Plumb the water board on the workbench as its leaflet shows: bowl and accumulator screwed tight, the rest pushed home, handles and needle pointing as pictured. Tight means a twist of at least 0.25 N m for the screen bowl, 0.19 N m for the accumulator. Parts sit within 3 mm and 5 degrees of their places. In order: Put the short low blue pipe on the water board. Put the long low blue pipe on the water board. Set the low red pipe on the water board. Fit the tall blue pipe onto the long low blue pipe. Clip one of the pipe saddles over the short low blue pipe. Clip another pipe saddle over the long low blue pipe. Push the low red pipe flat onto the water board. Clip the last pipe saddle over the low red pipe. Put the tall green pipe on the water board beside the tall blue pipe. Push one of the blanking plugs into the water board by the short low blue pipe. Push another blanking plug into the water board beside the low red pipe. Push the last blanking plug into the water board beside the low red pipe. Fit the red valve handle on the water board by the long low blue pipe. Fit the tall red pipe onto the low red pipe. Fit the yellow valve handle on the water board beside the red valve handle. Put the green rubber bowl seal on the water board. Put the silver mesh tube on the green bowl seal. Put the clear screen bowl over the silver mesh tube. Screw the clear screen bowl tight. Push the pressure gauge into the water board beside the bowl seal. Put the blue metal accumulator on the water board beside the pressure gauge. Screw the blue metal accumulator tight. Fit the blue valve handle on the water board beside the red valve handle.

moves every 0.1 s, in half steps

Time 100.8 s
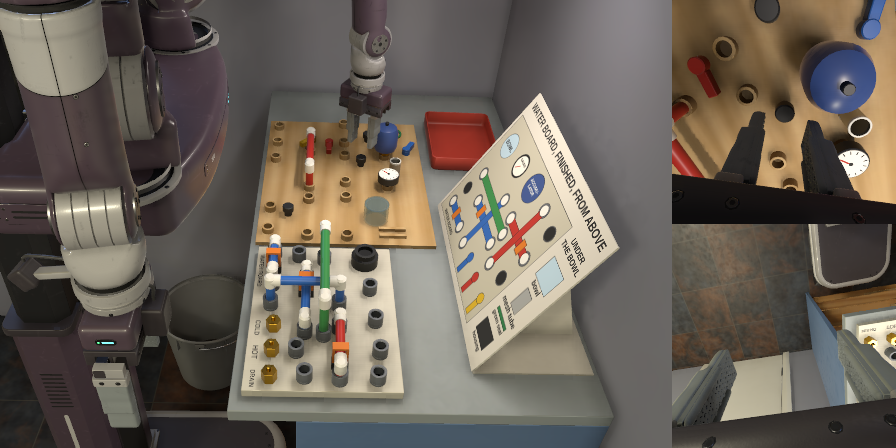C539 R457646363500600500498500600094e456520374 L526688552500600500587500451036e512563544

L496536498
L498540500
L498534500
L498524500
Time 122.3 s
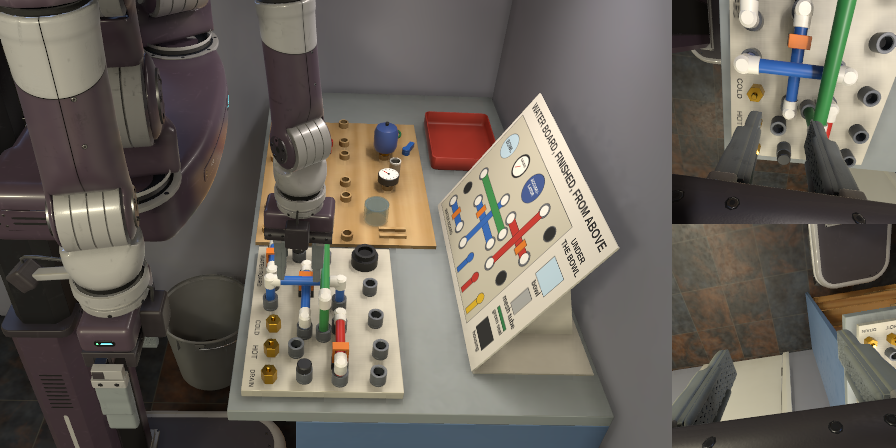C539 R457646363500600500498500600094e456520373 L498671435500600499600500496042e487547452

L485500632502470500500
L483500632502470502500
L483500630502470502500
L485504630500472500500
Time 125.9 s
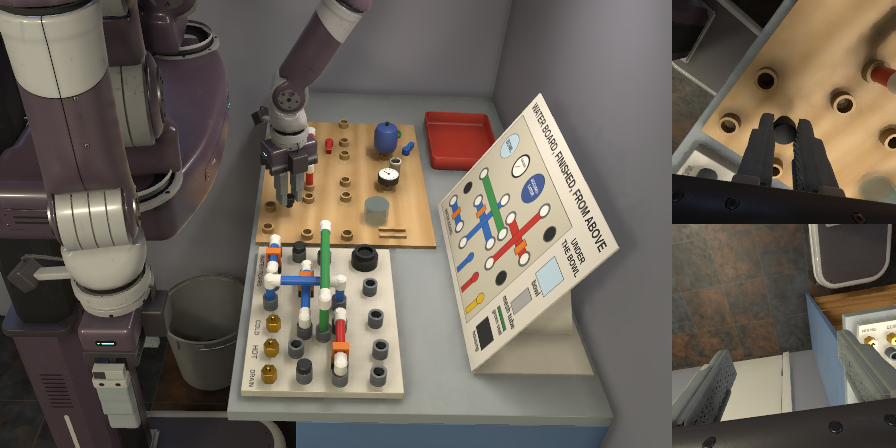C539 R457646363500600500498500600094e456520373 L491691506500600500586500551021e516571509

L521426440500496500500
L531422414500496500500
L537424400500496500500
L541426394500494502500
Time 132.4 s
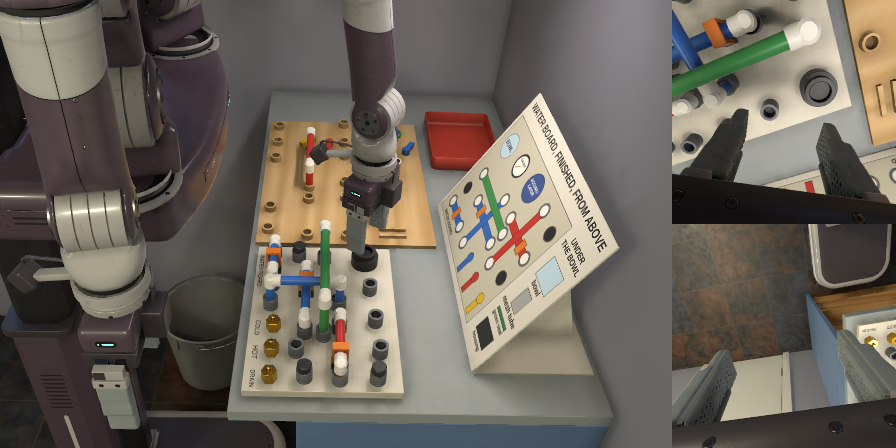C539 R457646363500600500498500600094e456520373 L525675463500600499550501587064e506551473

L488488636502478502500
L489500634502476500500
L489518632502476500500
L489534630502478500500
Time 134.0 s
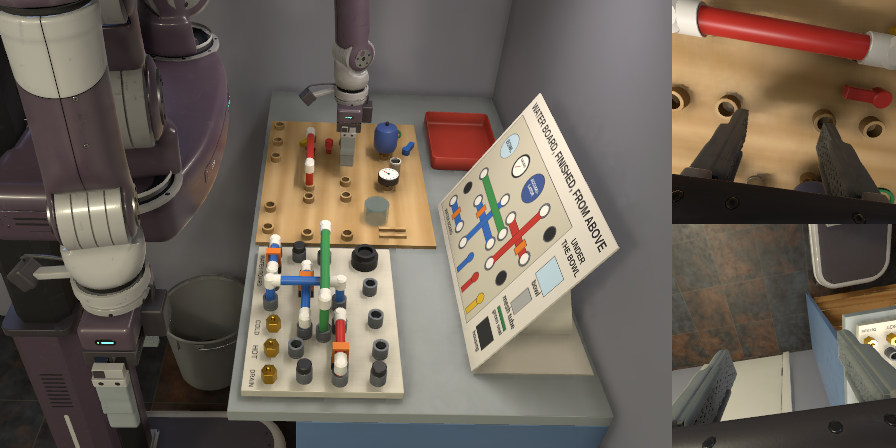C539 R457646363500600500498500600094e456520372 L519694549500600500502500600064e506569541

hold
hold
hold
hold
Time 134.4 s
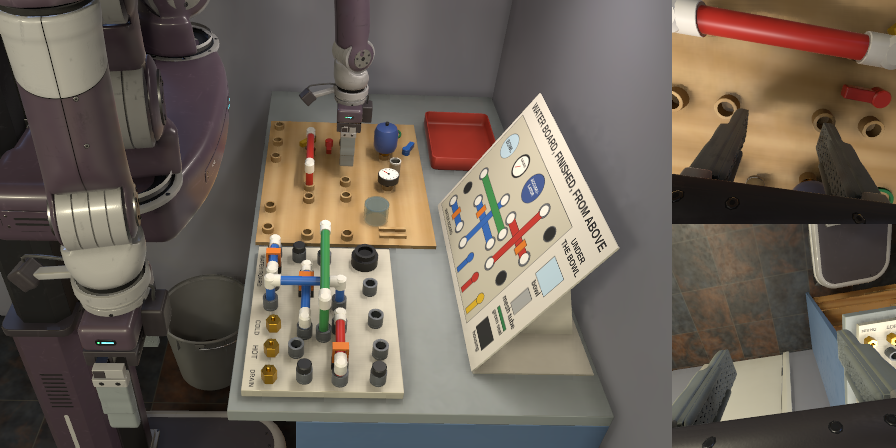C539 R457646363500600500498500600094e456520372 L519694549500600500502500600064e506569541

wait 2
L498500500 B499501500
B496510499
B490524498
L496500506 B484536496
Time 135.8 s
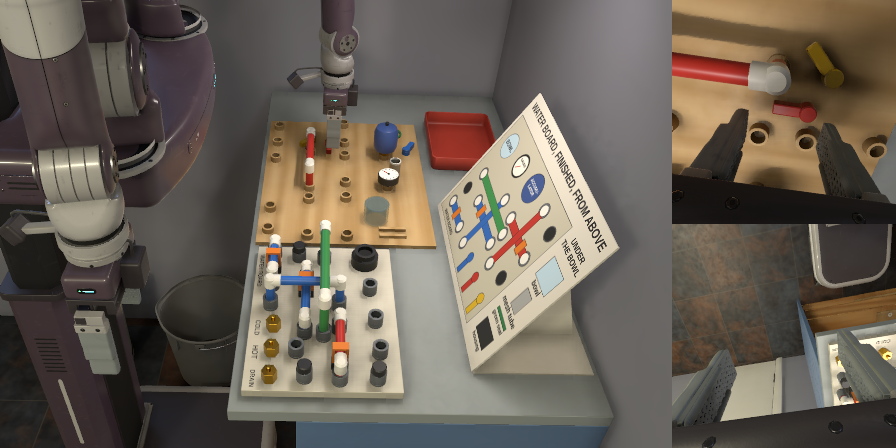C539 R448647380500600500499500600094e446520391 L512693565499600500503500600064e498569559

hold
hold
hold
hold
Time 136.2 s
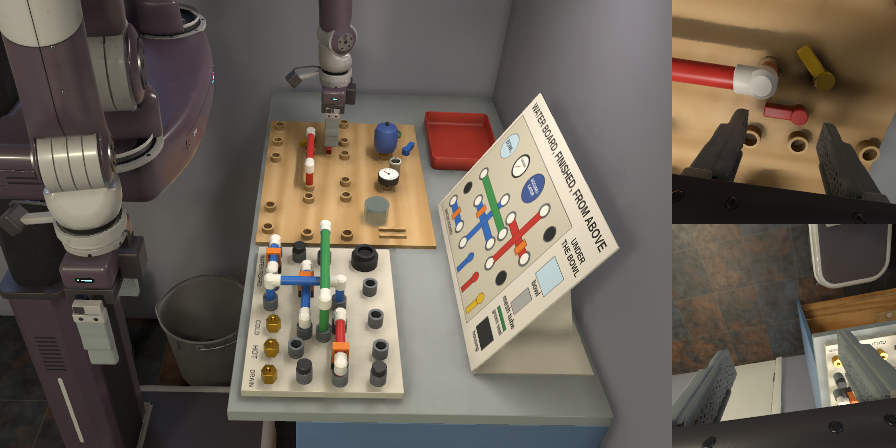C539 R447646382500600500499500600094e446520391 L511694567500600500503500600064e498569559

hold
L494502502500498500500
L488508506
L490522504
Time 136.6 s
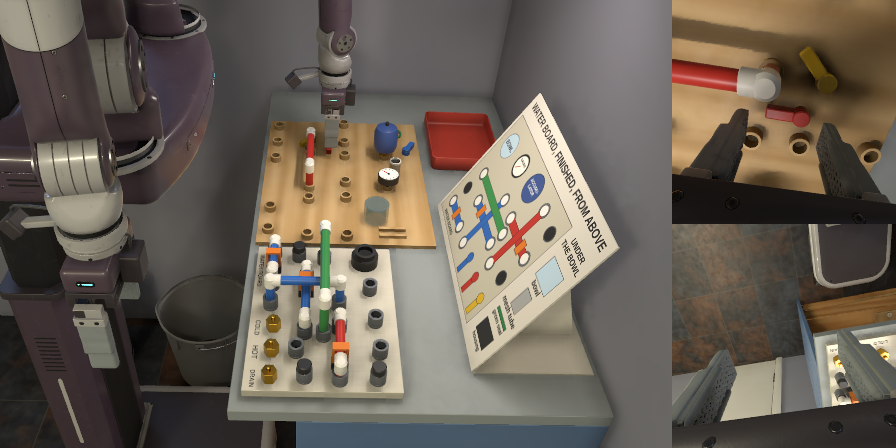C539 R448646381500600500499500600094e446520391 L510694567500600500502500600064e498569560

L496530500
L500526500
L500518500
L498510500
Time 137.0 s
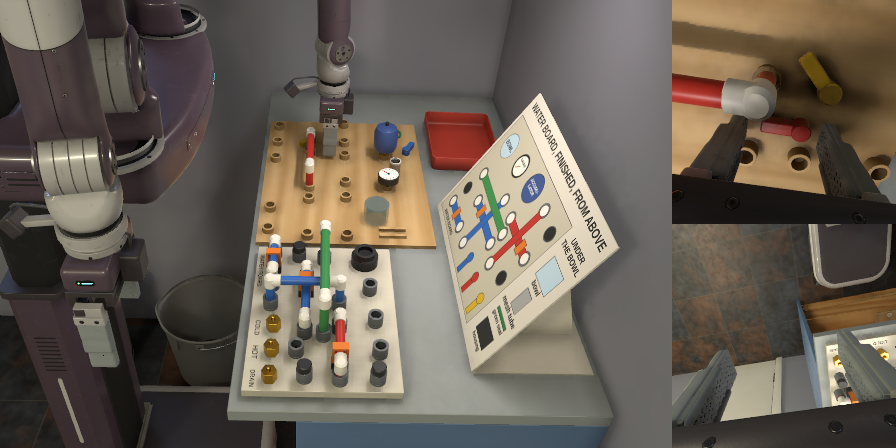C539 R448646382500600500499500600094e446520391 L510700567499600500502500600064e499575561

L498506500
hold
hold
hold
L498498500500500500460
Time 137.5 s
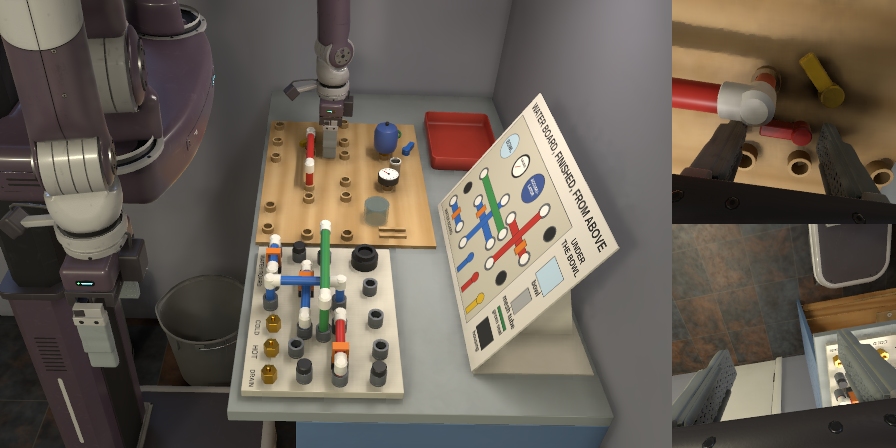C539 R447646382500600500499500600094e446520391 L510701567500600500502500600064e499576561

L498498500500500500460
L498500500500500500460
L500500500500500500490
L500484500500500500490
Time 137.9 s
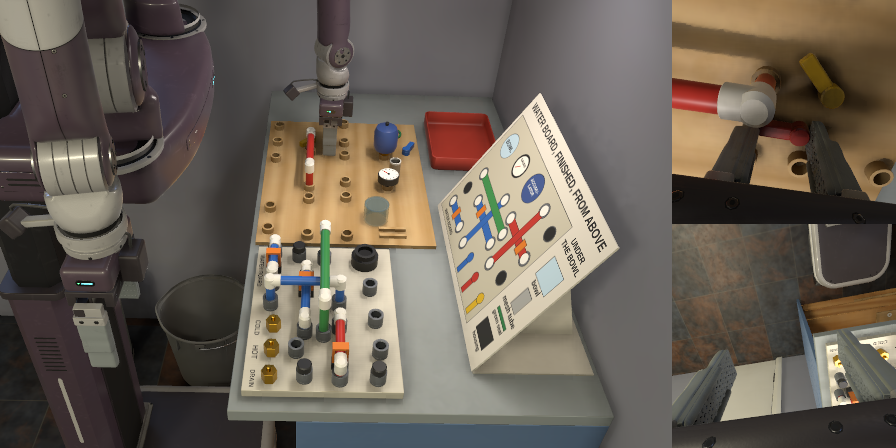C539 R447646382500600500499500600094e446520391 L510701567500600500502500600044e499576561

L498460500500500500490
L496434488500502498500
L492414468500508500500
L489414438500520500500
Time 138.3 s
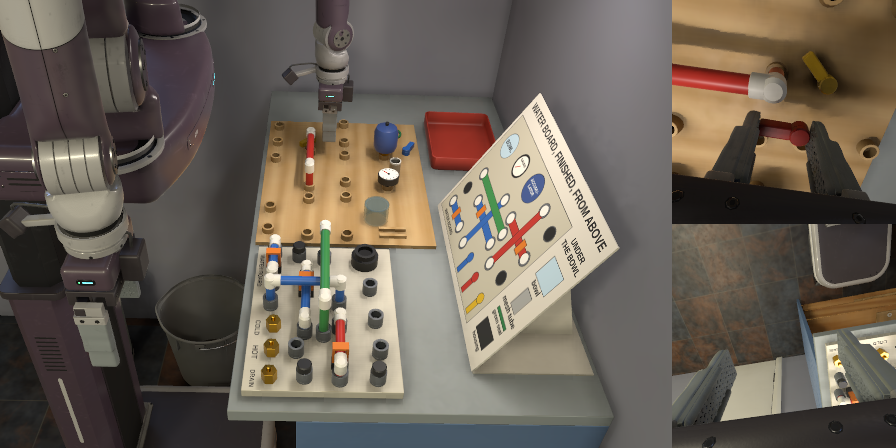C539 R448646382500600500499500600094e446520391 L509691566500600500503500600044e497563557

L483432404500530500500
Re500498500 L479454382498536502500e487454404
Re500498500 L477472372498538502500e475474392
Re500498500 L475482368498540502500e465486388
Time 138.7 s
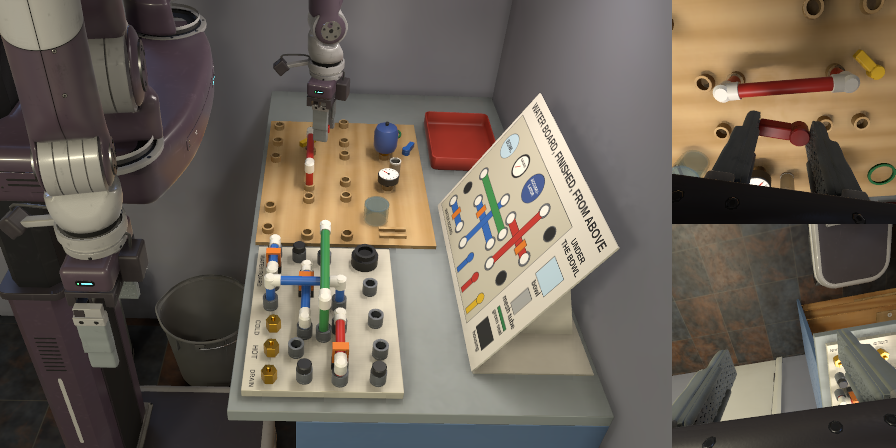C539 R447646382500600500499500600094e446520391 L506678545500600501525499597044e494552538

L473486366500540500500e461488390
L475484368500540500500e467488392
L475484368498540502500e473488398
L475486366498540502500e477488398
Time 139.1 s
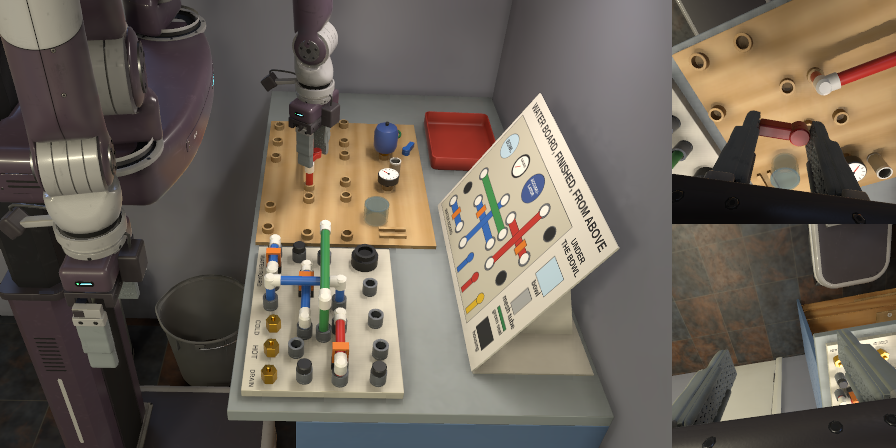C539 R447646381500600500499500600094e446520392 L502675516501600501552498585044e487549515

L475488368498540502500e473492402
L475486366498540500500e465494408
L473486366496540502500e465496416
L475488366496540502500e467500420
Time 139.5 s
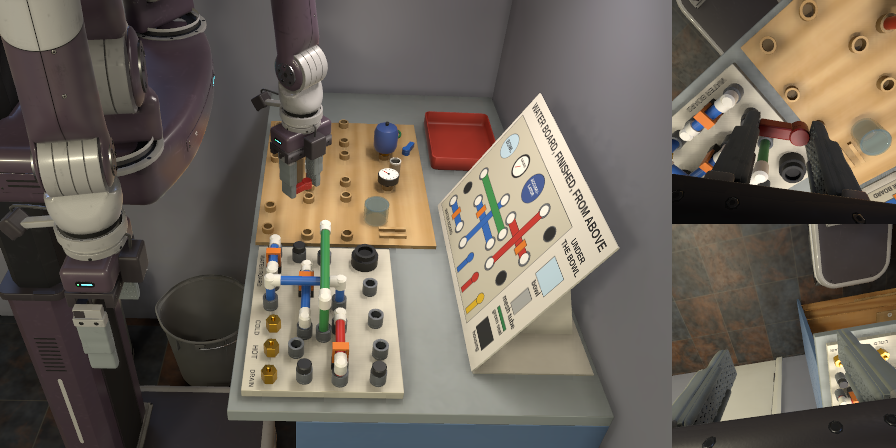C539 R447646381500600500499500600094e446520392 L496672484501600502577498564044e480548495

L475492368496540502500e469508424
L475496366496542502500
L475502366498540502500
L477514366498540502500
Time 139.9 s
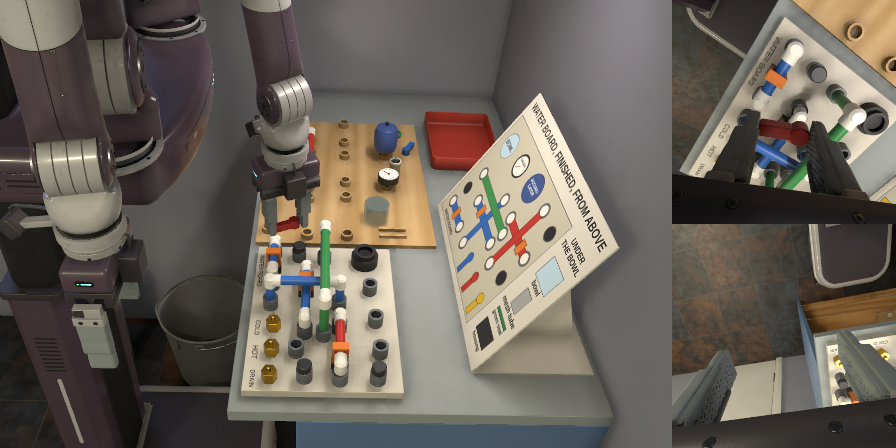C539 R447646381500600500499500600094e446520392 L491671456500600501592499539044e473551479

L477528370496540500500
L477544378496538500500
L479560390496534500500
L483564408496528500500
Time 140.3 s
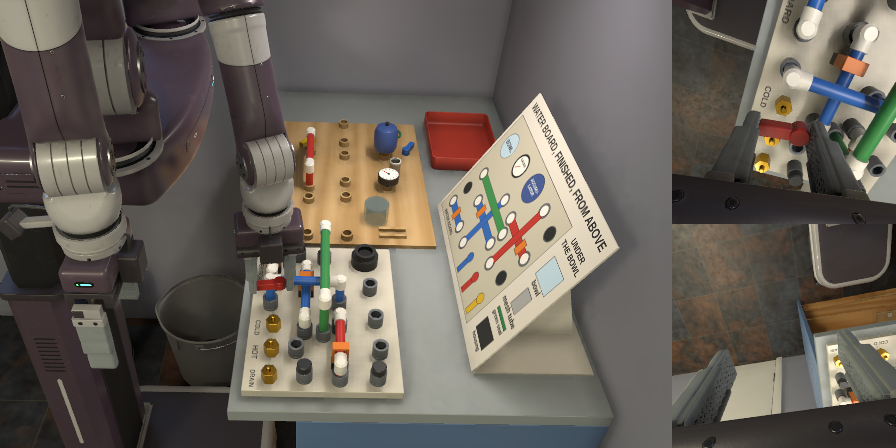C539 R447646381500600500499500600094e446520392 L487680430500600501599500513044e469565464

L487556432496520500500
L491542454498514500500
L496526476498508500500
L498512488498504500500
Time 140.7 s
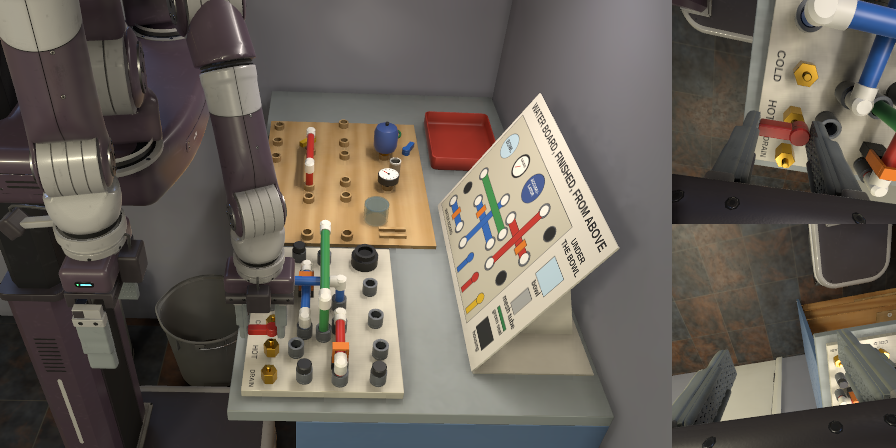C539 R447646381500600500499500600094e446520392 L485689419500600501600500502044e468577458

hold
hold
hold
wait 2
L500498504
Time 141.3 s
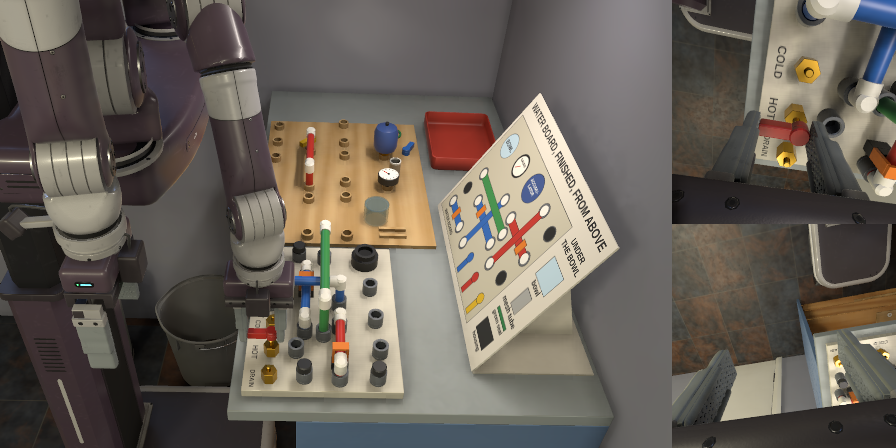C539 R447646381500600500499500600094e446520392 L485690418500600500600500501044e468578457

hold
hold
hold
L500502502
L498506502
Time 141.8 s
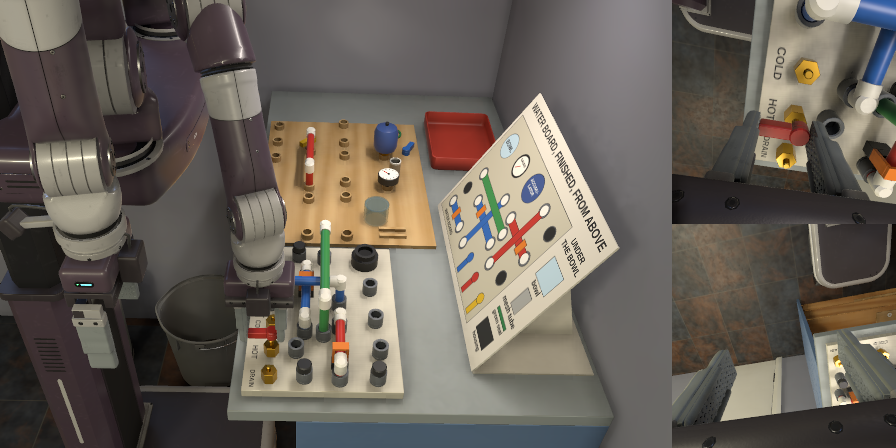C539 R447646381500600500499500600094e446520392 L485690418500600500600500501044e468578458

L498508500
L498508500
L500510502
L500512502
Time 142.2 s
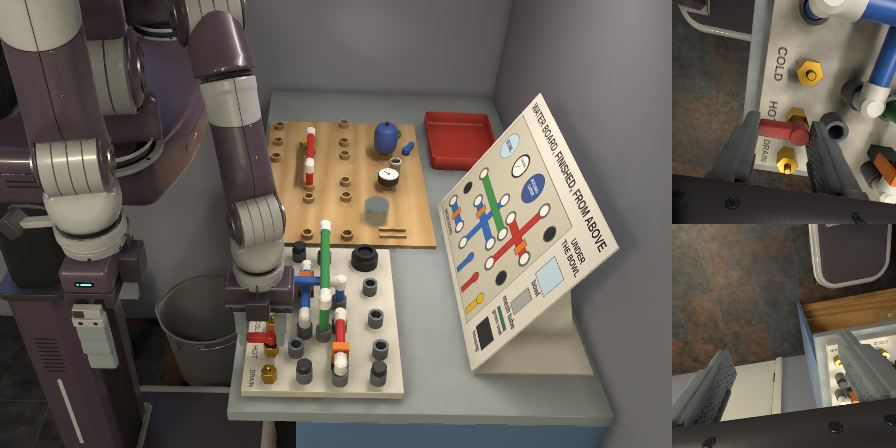C539 R447646381500600500499500600094e446520392 L485692418500600500600500501044e468580457

L500510502
L500510502
L500508502
hold
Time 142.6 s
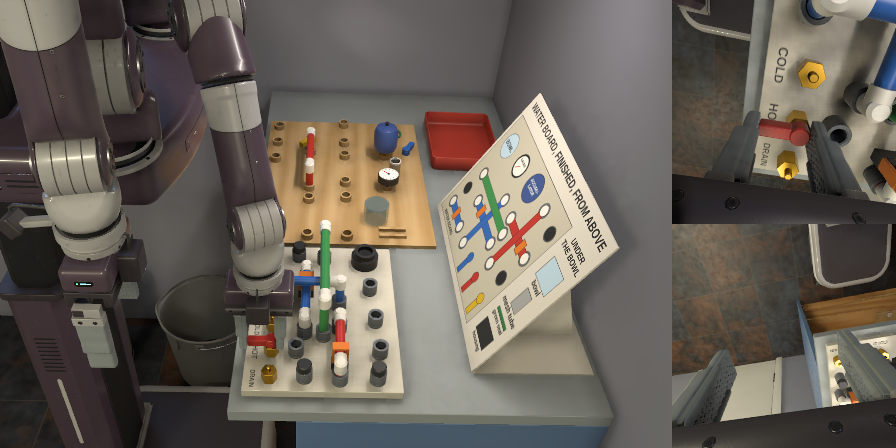C539 R447646381500600500499500600094e446520392 L485694418500600500600500501044e468582457

hold
hold
L500500502
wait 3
L500498502
hold
hold
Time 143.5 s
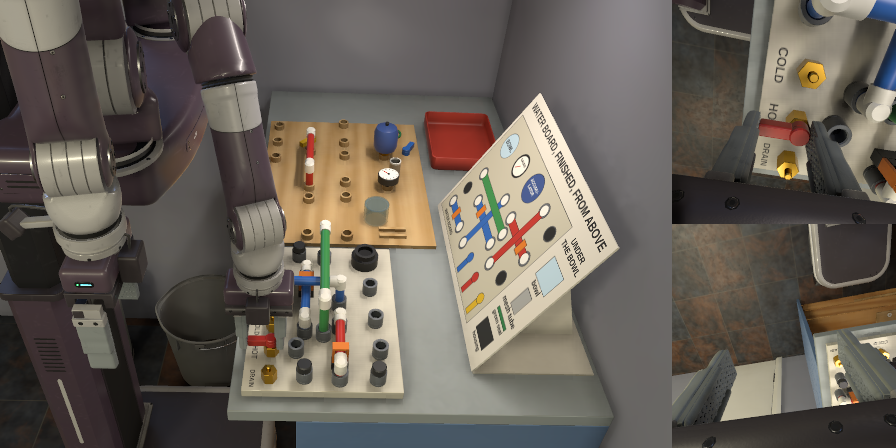C539 R447646381500600500499500600094e446520392 L485694418500600500600500501044e468582457

hold
L500498502500500500514
L500498502500500500510
hold
hold
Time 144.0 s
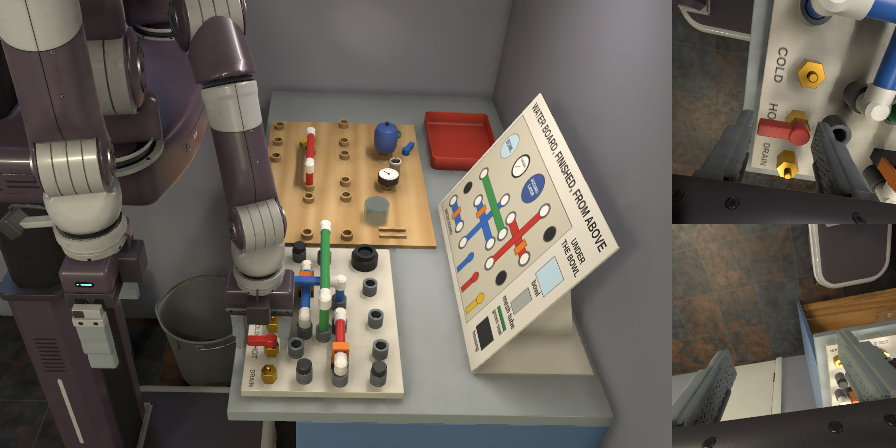C539 R447646381500600500499500600094e446520392 L485694418500600500600500501054e468582457

L498496502
L500478502
L502456508
L504440534
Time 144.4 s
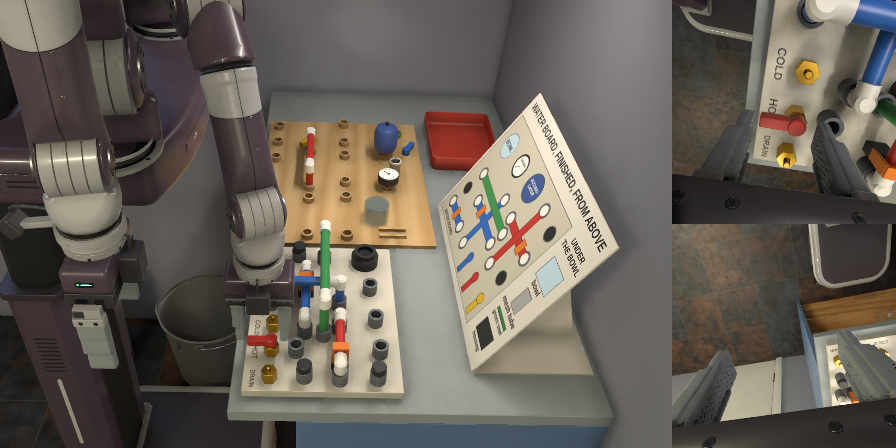C539 R447646381500600500499500600094e446520392 L485688419500600500600500501054e468578458

L507436564
L511444596500500500500
L513456616
L515468628
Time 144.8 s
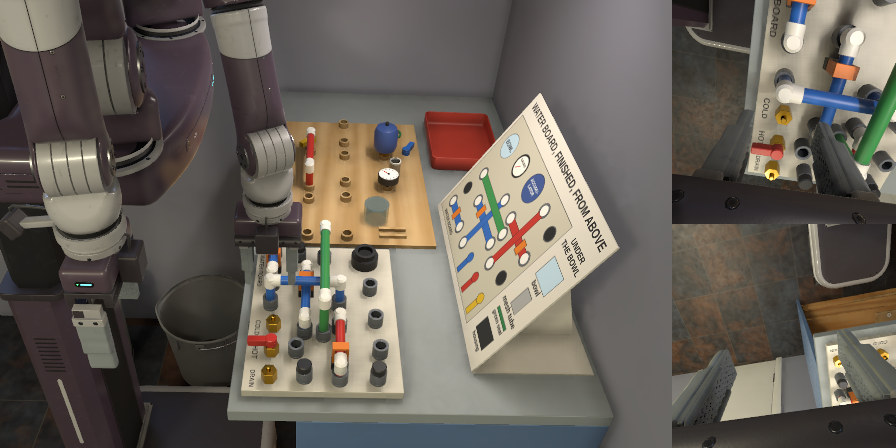C539 R447646381500600500499500600094e446520392 L488677440500600499600500501054e470561468

L515476632
L515482632
L515482632
L515486632
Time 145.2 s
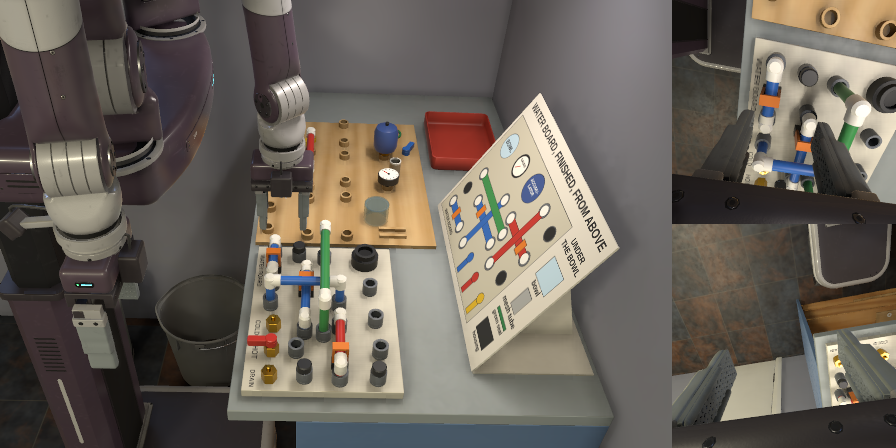C539 R447646381500600500499500600094e446520391 L491673467500600499600500501054e475551482

L515492632
L515502632
L515512632502500502500e535504582
Re498502506 L515516632e517514598
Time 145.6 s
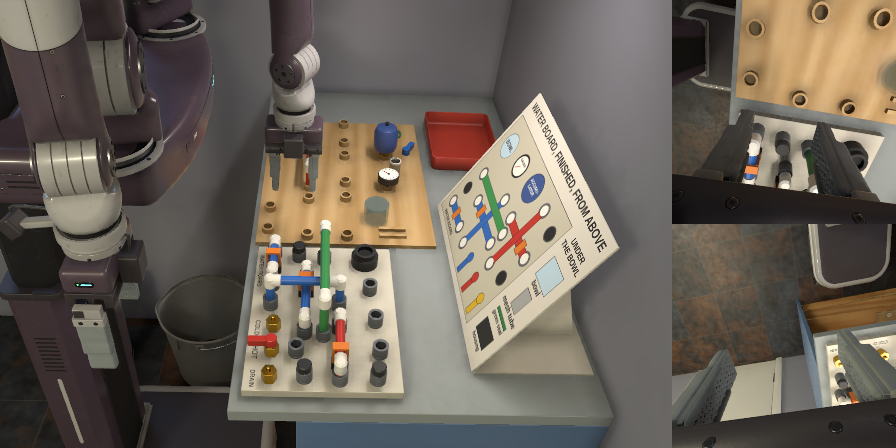C539 R447646381500600500499500600094e446520392 L494675495500600500600500501054e482548498

Re500500500 L515516632e501518606
L515516630e507516602
L515516630e511518600
Re500502504 L515516628500500500500e503518600
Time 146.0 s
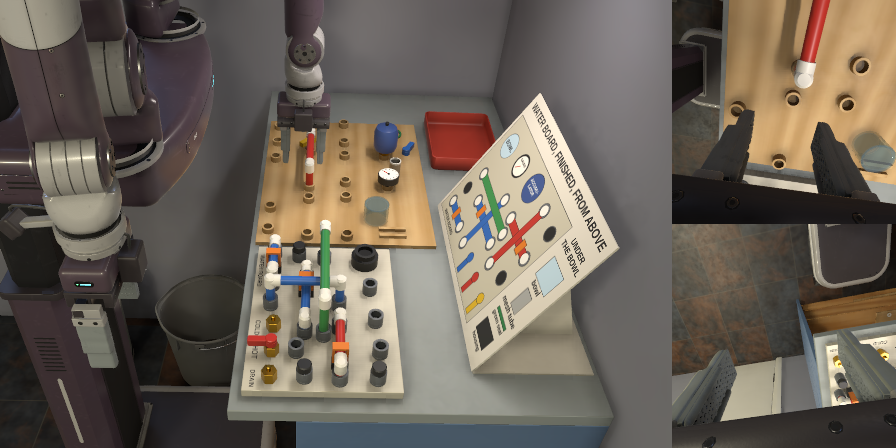C539 R447646381500600500499500600094e446520392 L497678519500600500600500501054e486552520

Re500500498 L517514620e493518592
L513512602
L507510578
L505506550
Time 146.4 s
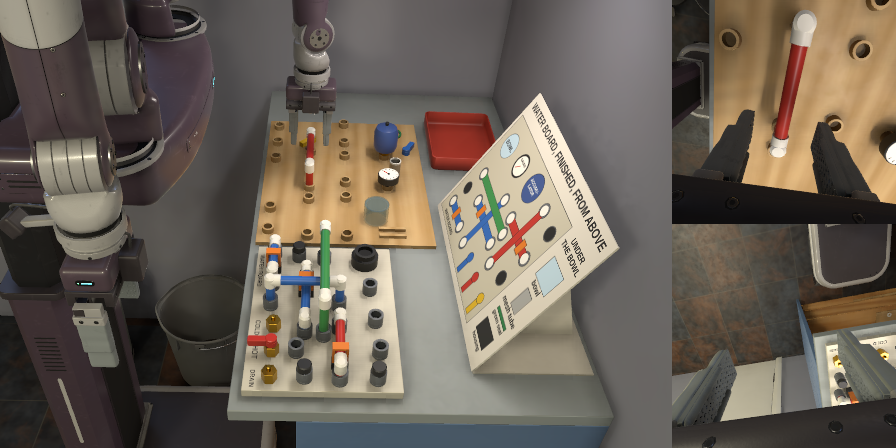C539 R447646382500600500499500600094e446520392 L499681541500600499600500501054e485555537

L504502528
L500500514
hold
hold
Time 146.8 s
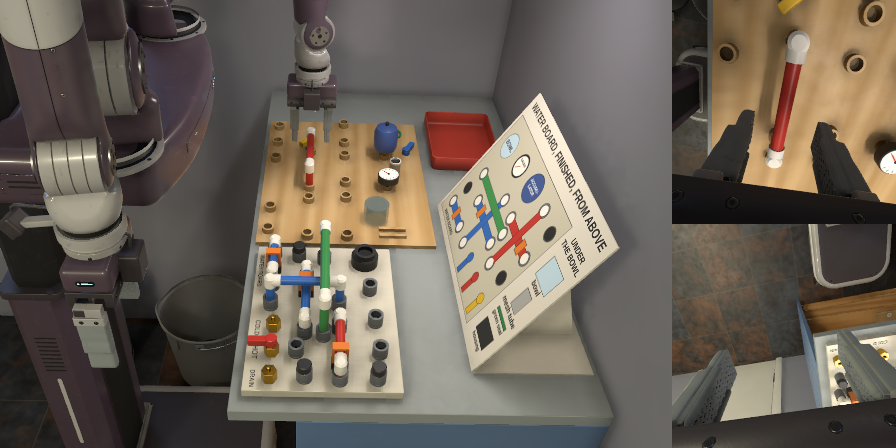C539 R447646382500600500499500600094e446520392 L500681544500600500600500501054e485556539

L500500500
L500500500500500500481
L500504500
L498508498
